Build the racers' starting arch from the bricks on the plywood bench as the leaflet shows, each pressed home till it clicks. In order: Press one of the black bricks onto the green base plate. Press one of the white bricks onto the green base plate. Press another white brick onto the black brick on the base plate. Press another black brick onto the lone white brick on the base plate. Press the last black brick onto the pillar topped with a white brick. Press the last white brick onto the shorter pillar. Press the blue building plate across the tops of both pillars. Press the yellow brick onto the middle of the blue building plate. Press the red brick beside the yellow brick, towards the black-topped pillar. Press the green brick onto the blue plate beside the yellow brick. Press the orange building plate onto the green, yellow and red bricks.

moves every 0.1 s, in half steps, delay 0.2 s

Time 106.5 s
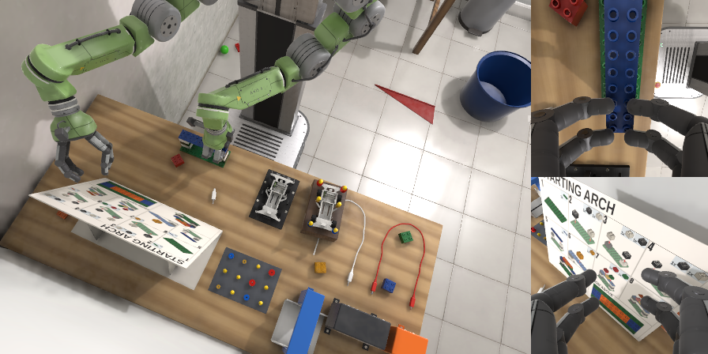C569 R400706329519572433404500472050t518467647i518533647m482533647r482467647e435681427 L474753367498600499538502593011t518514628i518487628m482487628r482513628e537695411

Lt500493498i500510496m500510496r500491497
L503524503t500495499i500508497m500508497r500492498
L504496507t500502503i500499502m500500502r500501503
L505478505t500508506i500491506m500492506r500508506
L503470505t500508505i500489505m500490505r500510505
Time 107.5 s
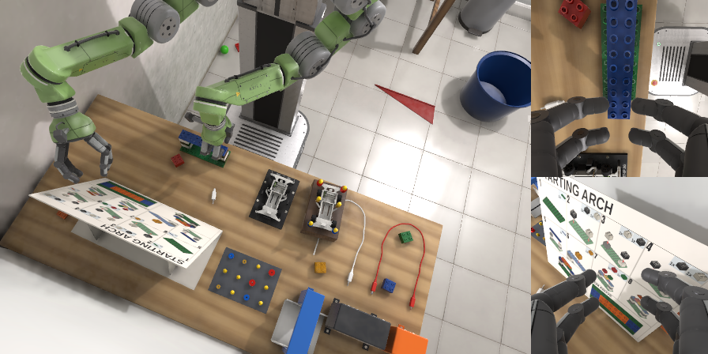C569 R400706328519572433404500473050t518467647i518533647m482533647r482467647e435681428 L474745367500600500537500593025t518521630i518480630m482480630r482520630e537692411

L502500501r500506501
Li500498500
hold
hold
L501500502
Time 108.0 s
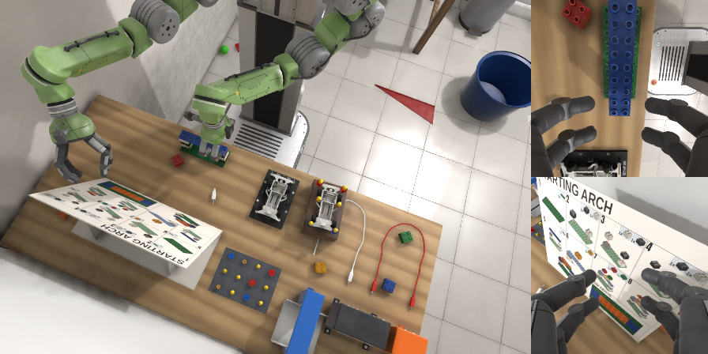C569 R399706328519572433404500473050t518467647i518533647m482533647r482467647e435681428 L474744367500600500537500593049t518533632i518467632m482467632r482533632e536692411

L501500502
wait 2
Lt500502502i500498502m500498502r500502502
Lt500509508i500489509m500489509r500511509
Lt500523514i500475514m500475514r500525514
Lt500533512i500468512m500468512r500532512
Lt500529506i500472506m500472506r500528506
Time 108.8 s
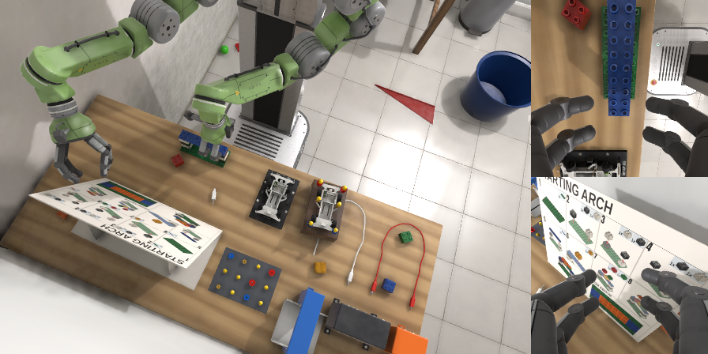C569 R399706328519572433404500473050t518467647i518533647m482533647r482467647e435681428 L474744367500600500537500593056t518536635i518464635m482464635r482536635e536692411

Lt500518501i500483501m500483501r500517501
Lt500508499
hold
hold
L511492490501492502500t500490500i500506500m500505500r500494500
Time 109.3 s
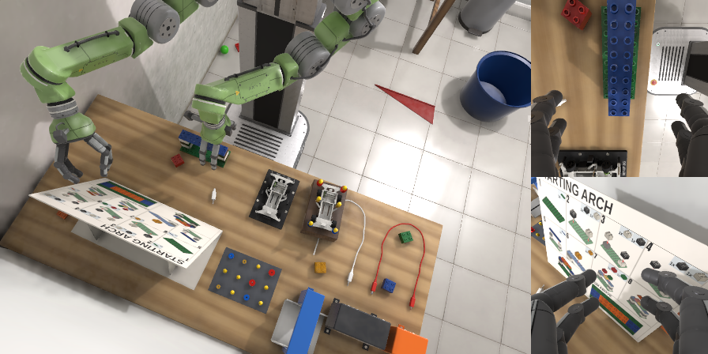C569 R399706328519572433404500473050t518467647i518533647m482533647r482467647e435681428 L474744367500600500537500593126t518573647i518427647m482427647r482574647e536692411

L523484477501484504500t500487500i500512500m500511500r500489500
L533480463500478506500t500488500i500512500m500511500r500489500
L540478453502472509500t500493499i500511499m500510499r500490499
L547480446502468509500t500495500i500511500m500510500r500489500
L550480443501466511500t500495500i500512500m500511500r500489500
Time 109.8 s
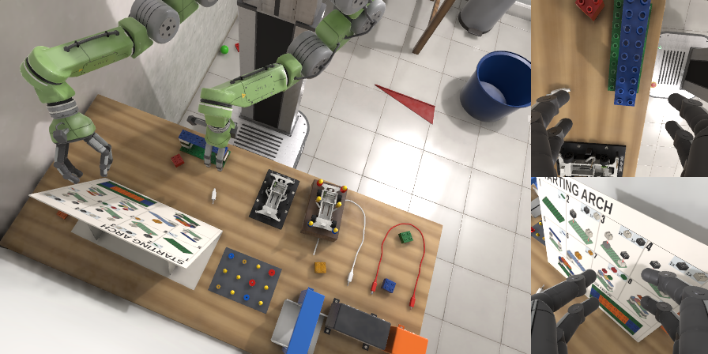C569 R399706328519572433404500473050t518467647i518533647m482533647r482467647e435681428 L478741362497600501528500596108t518562647i518437647m482436647r482564647e538691411

L553482442499464510500t500495500i500512500m500512500r500488500
L553482442499464510500t500494500i500512500m500511500r500489500
L552484444499464510500t500493500i500512500m500511500r500489500
L553486442497464510500t500492500i500512500m500512500r500488500
L551486441495464509500t500491500i500505500m500512500r500489500
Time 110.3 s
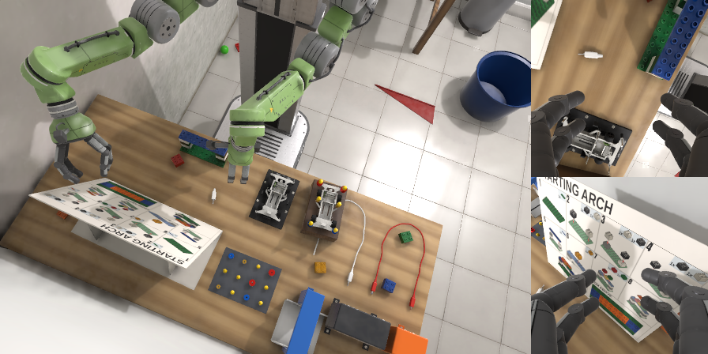C569 R400706328519572433404500473050t518467647i518533647m482533647r482467647e435681428 L490736346487599500496500600083t518553647i518454647m482452647r482547647e542689409

L552488444495464509500t500491500i500505500m500505500r500495500
L554490444495464509500t500491500i500504500m500505500r500496500
L554490444495464509500i500501500m500501500r500499500
L554492444494464509500t500492499i500514497m500515497r500485497
L552494444494464509500t500498500i500501500m500501500r500498500
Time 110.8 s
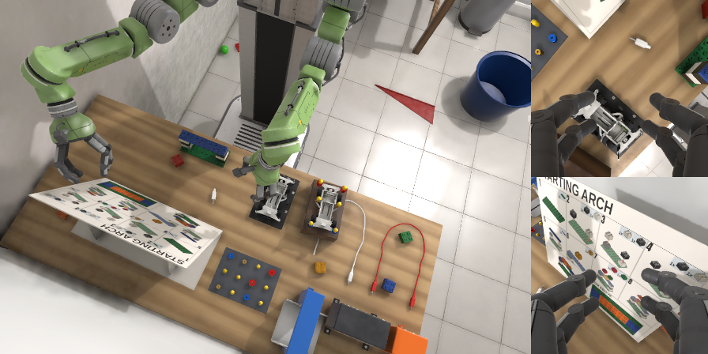C569 R400706328519572433404500473050t518467647i518533647m482533647r482467647e435681428 L504733330479597492463500593059t518540647i518465647m482465647r482535647e545688406

L552494444494464509500t500496499i500505499m500505499r500495499
L554494446492464508500t500499500i500495501m500494501r500506501
L554498446490464506500
L554500446490462506500t500500501
L554502446490462506500
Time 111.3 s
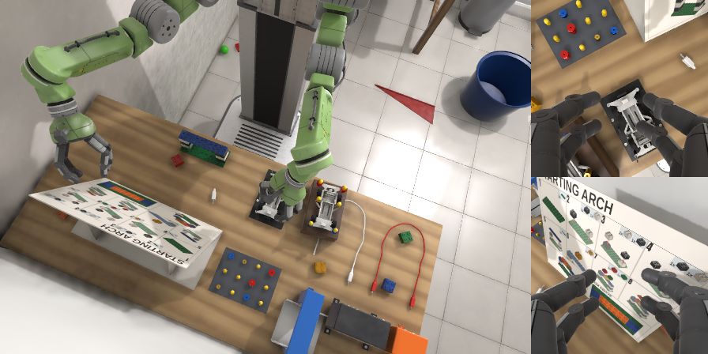C569 R400706328519572433404500473050t518467647i518533647m482533647r482467647e435681428 L518731314475595479434499575046t518533646i518471646m482471646r482529646e547689401

L553510448490464506500
L553516448490464506500
L553522448488464505500
L551530447489464503500
L551536449489464503500
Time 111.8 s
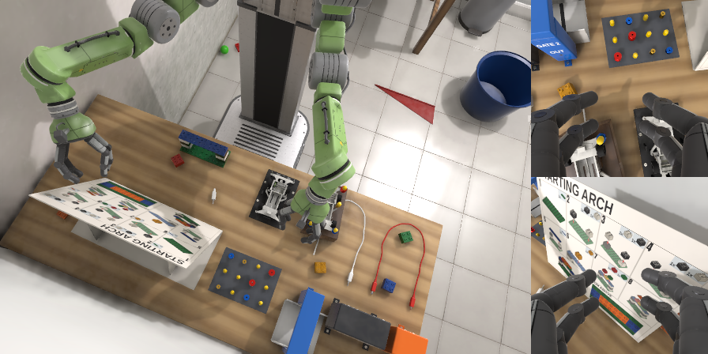C569 R400706328519572433404500473050t518467647i518533647m482533647r482467647e435681428 L533733299480591465413499548049t518533647i518468646m482467647r482533647e549691397

L551544449487464501500
L550548451487464501500
L543548456489468501500
L536544464490474499500
L528536474492480500500
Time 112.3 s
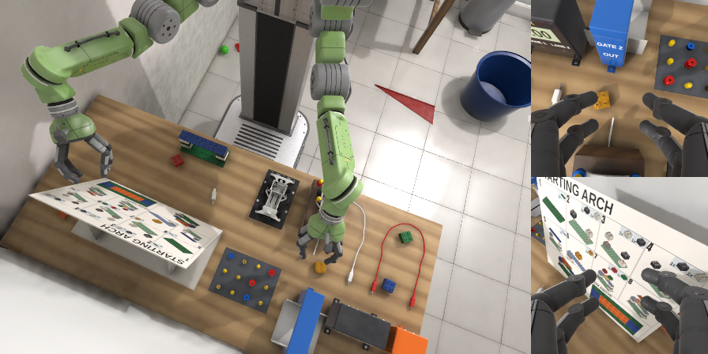C569 R400706328519572433404500473050t518467647i518533647m482533647r482467647e435681428 L547744284491587451401500517049t518533647i518468646m482467647r482533647e551695392

L519526482494484498500
L508514492
L502504499498498499500
hold
L499498504
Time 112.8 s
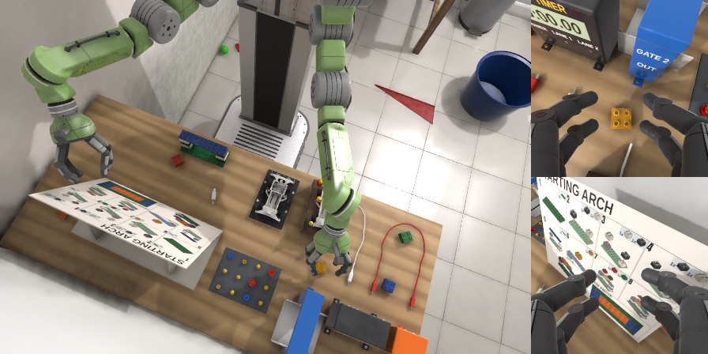C569 R400706328519572433404500473050t518467647i518533647m482533647r482467647e435681428 L554752276500584446400500500049t518533647i518468646m482467647r482533647e552697388

L498500501
L495512495
L494526490
L496532493
L499534498t500497500i500502500m500503500r500497500
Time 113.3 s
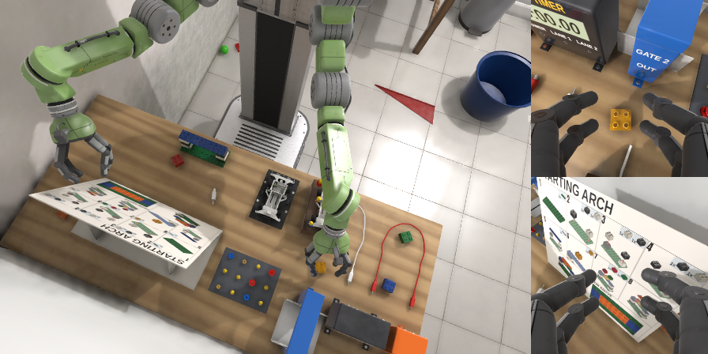C569 R400706328519572433404500473050t518467647i518533647m482533647r482467647e435681428 L554754276500584446400500500049t518533647i518468646m482467647r482533647e551697387

L500526500t500491500i500508500m500508500r500492500
L499520502t500497500i500502500m500502500r500498500
L501512502t500490498i500514497m500514497r500486497
L501508502t500497500i500502500m500502500r500498500
Lt500495500i500504500m500504500r500496500
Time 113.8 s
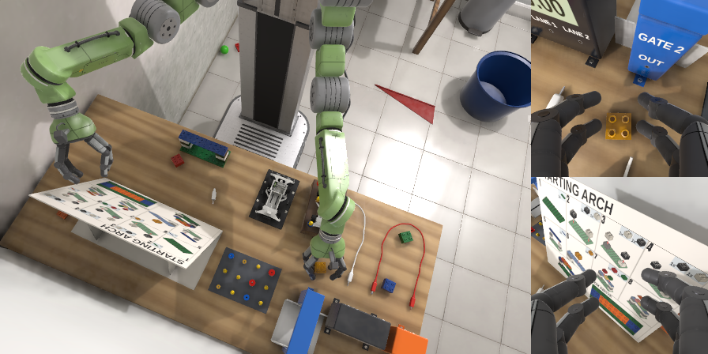C569 R400706328519572433404500473050t518467647i518533647m482533647r482467647e435681428 L553762274500584446400500500039t518527647i518472646m482472647r482528647e551699385

Lt500498500i500502500m500503500r500497500
L499498502t500485495i500521493m500522493r500478493
Lt500475489i500535484m500535483r500465483
Lt500479490i500529486m500533484r500467484
Lt500512505i500485507m500500501r500500501
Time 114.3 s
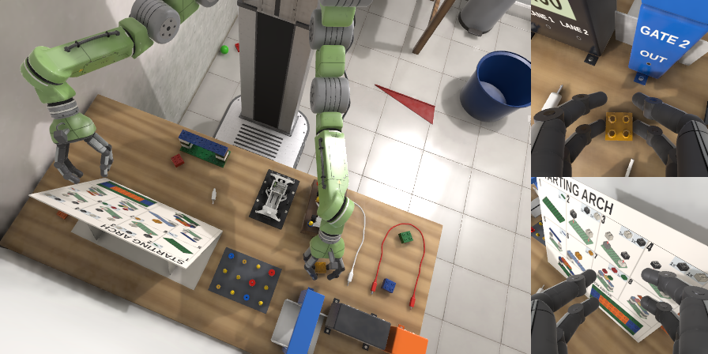C569 R400706328519572433404500473050t518467647i518533647m482533647r482467647e435681428 L553763274500584446400500500021t518519645i518482645m482478646r482522646e551699385

Li500482508
Lr500500502
L499498502
Lm500502500
L499498502r500498499
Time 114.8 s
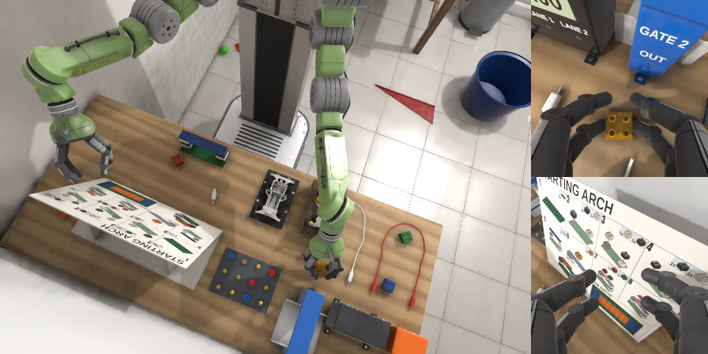C569 R400706328519572433404500473050t518467647i518533647m482533647r482467647e435681428 L553763274500584445400500500022t518520646i518482646m482477647r482523647e551699385

hold
Lm500503500r500498499
Lr500497499
L499488502m500503499
L499472502m500504499
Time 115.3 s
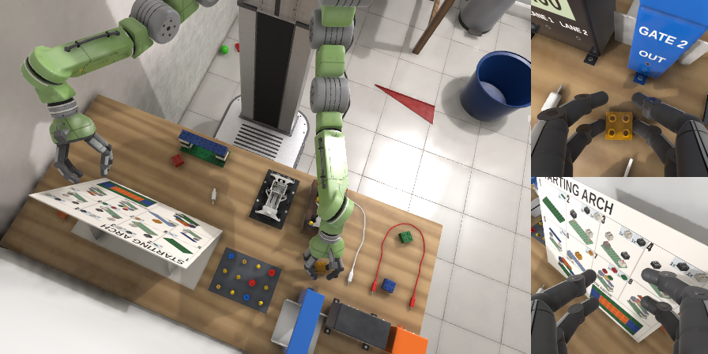C569 R400706328519572433404500473050t518467647i518533647m482533647r482467647e435681428 L553763274500584446400500500025t518521647i518479647m482477647r482523647e551699385

L490452506500504500500
L478434513500510500500m500504499r500496499
L459426520500518500500
L440430532500526500500r500496498
L426442538500532500500m500504498
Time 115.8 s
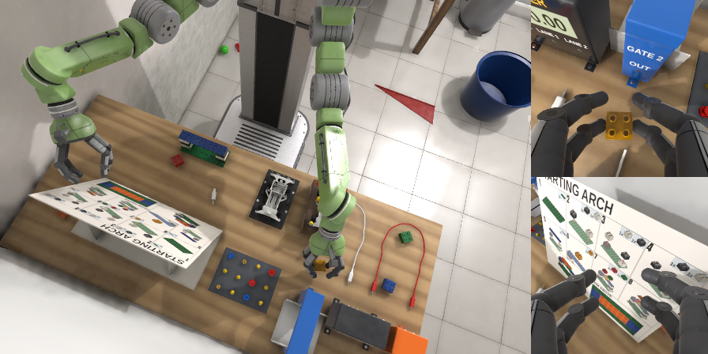C569 R400706328519572433404500473050t518467647i518533647m482533647r482467647e435681428 L551753275498584445400500503025t518521647i518479647m482478647r482522647e551697387

L418456542500536500500m500505498r500496498
L418470544502538501500r500495499
L418480544502538501500
L419488547502538501500
L423496550502538501500
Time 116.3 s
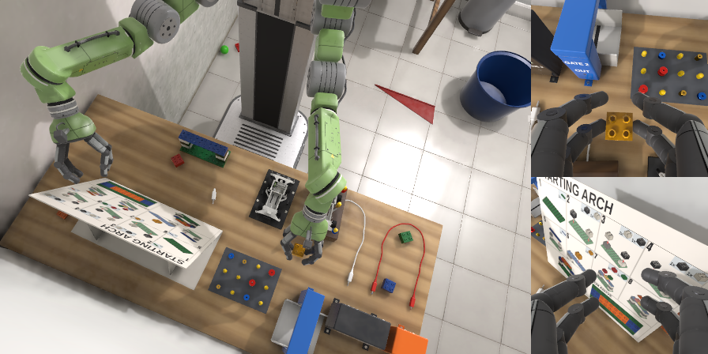C569 R400706328519572433404500473050t518467647i518533647m482533647r482467647e435681428 L531739285483584448405501532025t518521647i518479647m482478647r482522646e548695395

L425498550499538502500r500494499
L426500553499538502500m500505499
L429500556502538501500
L431500558502538501500
L433500559501538502500m500506498r500494498
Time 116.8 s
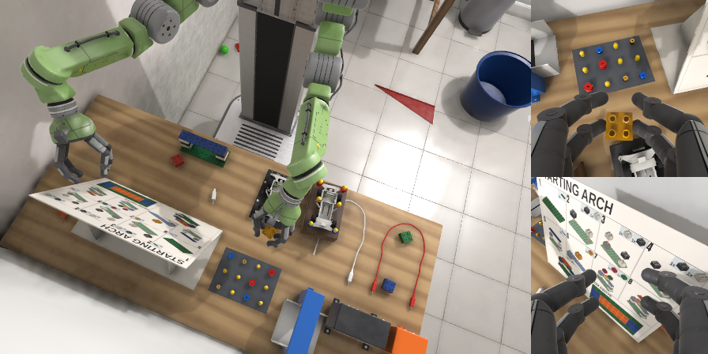C569 R400706328519572433404500473050t518467647i518533647m482533647r482467647e435681428 L510738298467584457421501562025t518521647i518479647m482478647r482522647e546695401

L437500560501538502500
L439500565500538500500
L443498566500538500500r500493498
L444500570502538501500
L446500570502538501500m500507498
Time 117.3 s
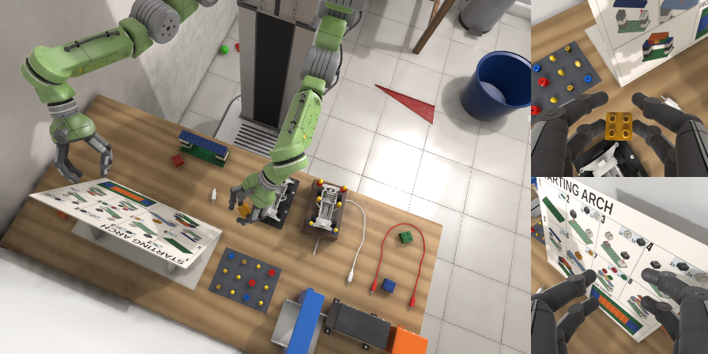C569 R400706328519572433404500473050t518467647i518533647m482533647r482467647e435681428 L491738314454584471447501585025t518521647i518479647m482478647r482522647e545695405

L449500573502536501500
L451498574501536502500
L455500577501538502500
L457500577502538501500e497504510
L458500580500538500500e498504508
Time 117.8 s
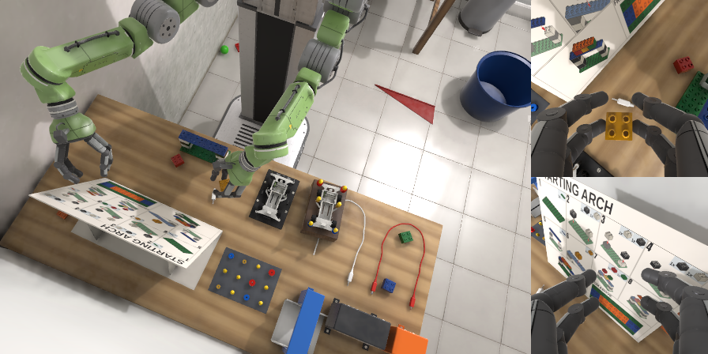C569 R400706328519572433404500473050t518467647i518533647m482533647r482467647e435681428 L476738334447584488480501598025t518521647i518479647m482478646r482522647e545695410

L459498582500538500500m500508499e498502508
L461498583502536501500r500492498e496498507
L461500583502536501500e495498505
L465502578502534501500m500508498e493498502
L471506569502530501500e494500500
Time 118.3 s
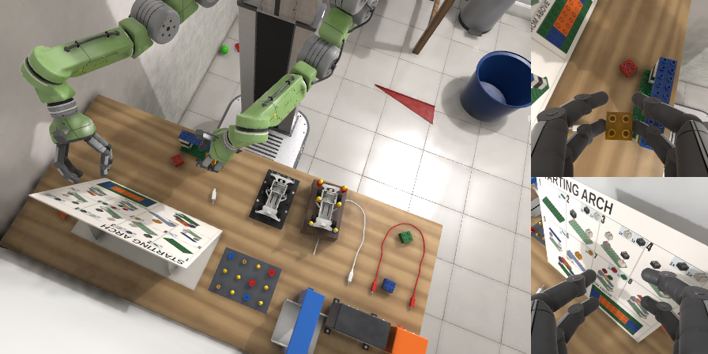C569 R400706328519572433404500473050t518467647i518533647m482533647r482467647e435682427 L465738356447584507514500599025t518521647i518479647m482478647r482522647e544695413

L480512553502524501500e494504500
L488522530502514501500m500508497e496508499
Re499500498 L494522513e498510499
L501510504499502502500m500508497
Lr500491498
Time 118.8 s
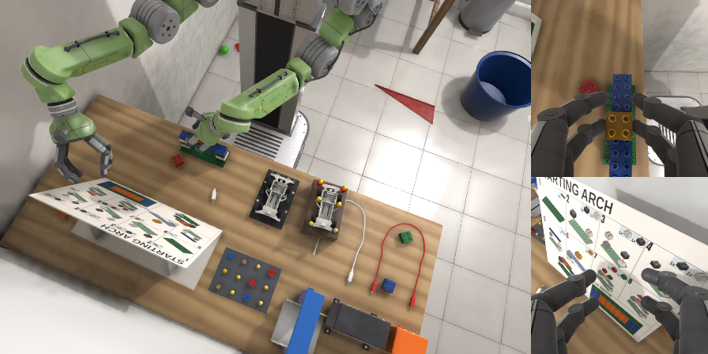C569 R399706328519572433404500473050t518467647i518533647m482533647r482467647e435682427 L458741373450584521538500593025t518521647i518479647m482478647r482522647e543696414

L502498501500500500500
hold
hold
hold
L505504503500498500500m500509497r500491497
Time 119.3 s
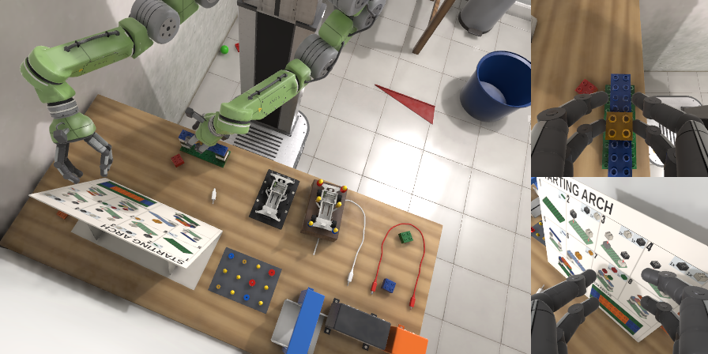C569 R399706328519572433404500473050t518467647i518533647m482533647r482467647e435682427 L457743373450584521538500592025t518521647i518479647m482478647r482522647e543697414

L507508504
L505508503499498502500
L502504501
L500502500
Lr500490497
L501500502
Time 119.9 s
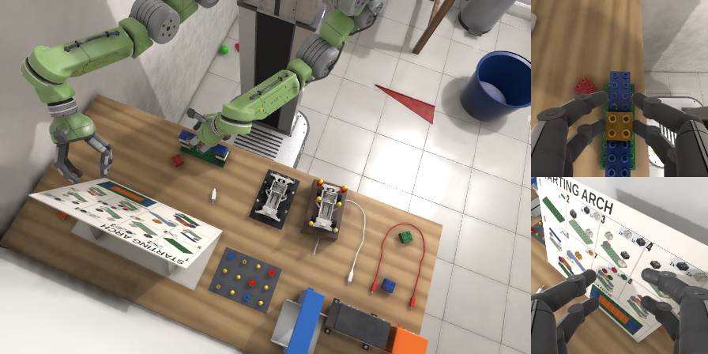C569 R400706328519572433404500473050t518467647i518533647m482533647r482467647e435682427 L458744373449584520537500593025t518521647i518479647m482478647r482522647e544697415

L503500505
L505502503
L506502500t500503500i500497500m500507498r500493497
L502502499t500508500i500491500m500500498r500499498
L499502502t500511500i500488500m500494499r500505498
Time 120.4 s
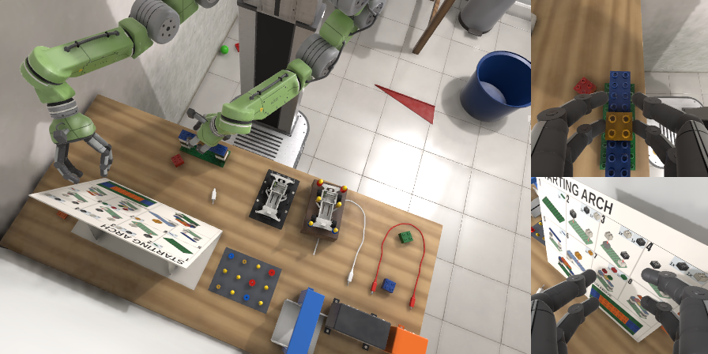C569 R399706328519572433404500473050t518467647i518533647m482533647r482467647e435682427 L458744373449584520537500593025t518521647i518479647m482478646r482522647e544697415

L499502502t500509500m500492499r500507499
L499502502m500491500r500508500
Lm500493501r500507501
Lr500505501
Lr500503501
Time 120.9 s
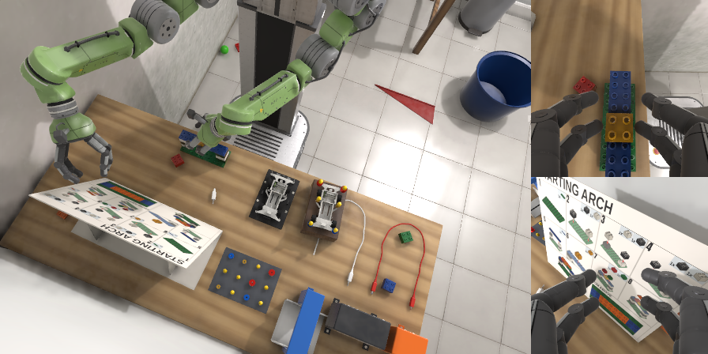C569 R399706328519572433404500473050t518467647i518533647m482533647r482467647e435682427 L458745373450584520537500593049t518533647i518468647m482471645r482528645e544698415

hold
L502494501
L502476501503500505500
L505458503504500509500
L512468518502500507500
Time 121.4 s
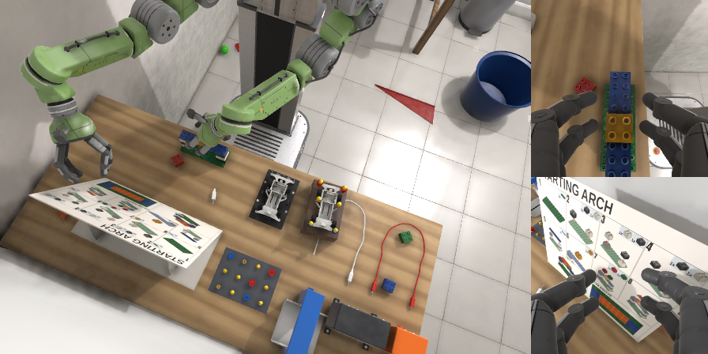C569 R399706328519572433404500473050t518467647i518533647m482533647r482467647e435682427 L458744373449584520537500593050t518533647i518467647m482467646r482533646e544698415

L516486531
L517498538
L514502533
L509508519
L504512507
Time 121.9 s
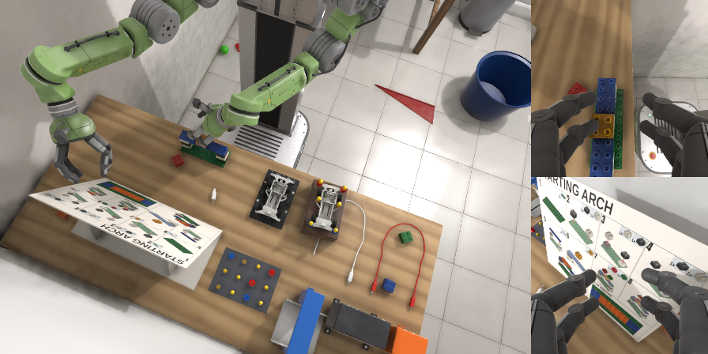C569 R400706328519572433404500473050t518467647i518533647m482533647r482467647e435682427 L461739379446581521537500593050t518533647i518467647m482467646r482533646e549696419

L499516502
L500520500
L503528503m500498501
L503532503m500497502
L503532505502500499500m500496503
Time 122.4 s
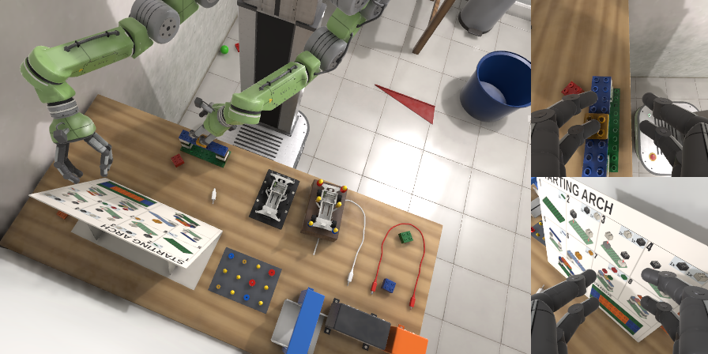C569 R400706328519572433404500473050t518467647i518533647m482533647r482467647e435682427 L461742380445581521537501593050t518533647i518467647m482470645r482533646e550697421

Lm500494504
Lm500492505
Lm500491505
L506526508m500490506
L506508508m500489506
L507490506m500488506
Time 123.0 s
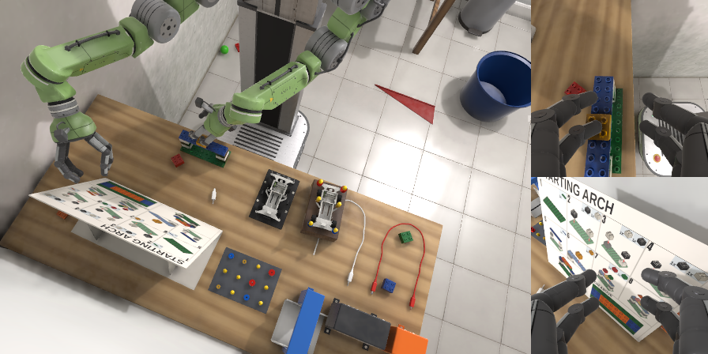C569 R400706328519572433404500473050t518467647i518533647m482533647r482467647e435682427 L461742380444581519537504593050t518533647i518467647m482472644r482533646e551698421

L501482502m500489504
L498474499m500493501
L498464499504502501500m500502498
L495456497502506501500m500506497
L483448487501516502500m500506497
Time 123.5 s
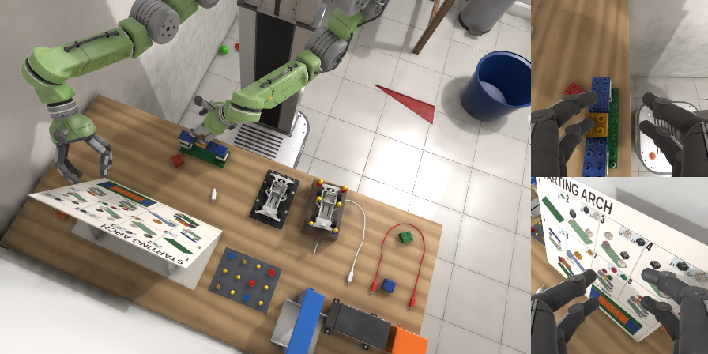C569 R399707328519572433404500473050t518467647i518533647m482533647r482467647e435682427 L461738380445581521537501593050t518533647i518467647m482460650r482533646e550696421

L471446478501524504500m500504498
L461468469503530505500
L458498464503534505500
L456522463503534505500
L455542465503534505500
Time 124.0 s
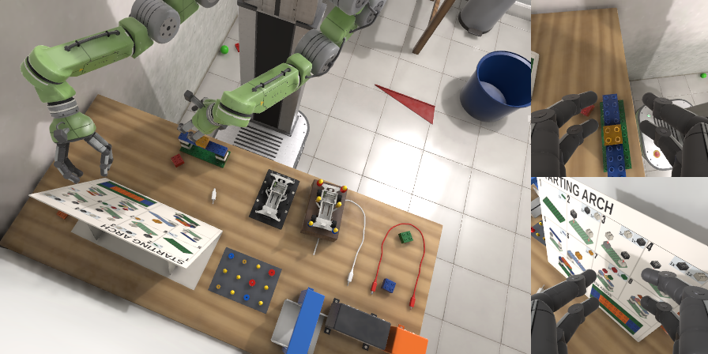C569 R400706328519572433404500473050t518467647i518533647m482533647r482467647e435682427 L455727376448579532552500586050t518533647i518467647m482467646r482533646e541691411

L457560466503534505500
L459572466503532505500
L466572472503526505500
L473566478501520502500
L483552485499512502500
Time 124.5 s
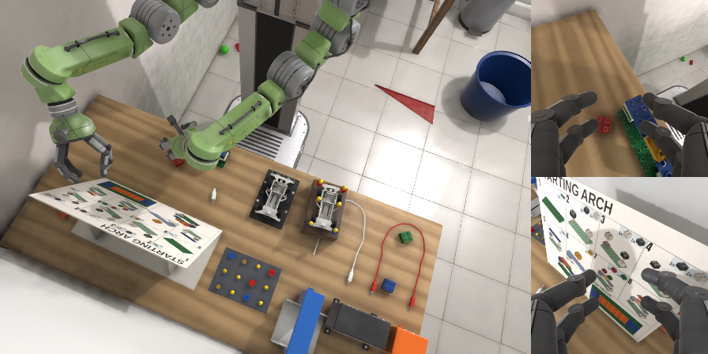C569 R399706328519572433404500473050t518467647i518533647m482533647r482467647e435682428 L443740367458575551577499564050t518533647i518467647m482467646r482533646e522690391

L490538491498508501500
L497520497
L500506500
hold
hold
